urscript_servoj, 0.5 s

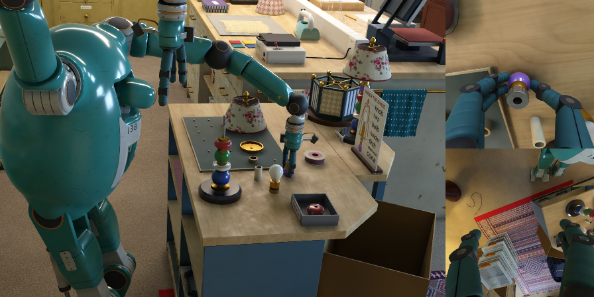R joints 11 147 14 103 -31 90 112, 308 -315 1248, 0 0 -100, 0 100 0, 126, tips 0 -75 146, 12 74 147, -12 74 147. L joints 83 38 -103 42 -68 63 -67, 595 290 783, 0 1 -100, 12 -99 -1, 31, tips 0 24 145, 12 -24 146, -12 -24 146. Torso joints 486. Base. Camera 542 -1457 1651, -9 90 -42, 99 13 6
servoj([0.1998, 2.5608, 0.2468, 1.8008, -0.5441, 1.5736, 1.9596]) # right
rq_move(0) # right
set_thumb([0.000, -0.075, 0.146]) # right
set_index([0.012, 0.074, 0.147]) # right
set_middle([-0.012, 0.074, 0.147]) # right
servoj([1.4516, 0.6676, -1.7978, 0.7277, -1.1894, 1.1033, -1.1629]) # left
rq_move(192) # left
set_thumb([0.000, 0.024, 0.145]) # left
set_index([0.012, -0.024, 0.146]) # left
set_middle([-0.012, -0.024, 0.146]) # left
set_torso([0.486])
set_base([0.000, 0.000, 0.0000])

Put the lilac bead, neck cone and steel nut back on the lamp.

servoj([0.2012, 2.5601, 0.2461, 1.8018, -0.5445, 1.5738, 1.9599]) # right
servoj([1.4755, 0.6923, -1.8033, 0.7692, -1.1895, 1.1126, -1.0919]) # left
rq_move(222) # left
set_thumb([0.000, 0.012, 0.142]) # left
set_index([0.012, -0.014, 0.143]) # left
set_middle([-0.012, -0.014, 0.143]) # left
set_base([0.000, 0.000, -0.0002])
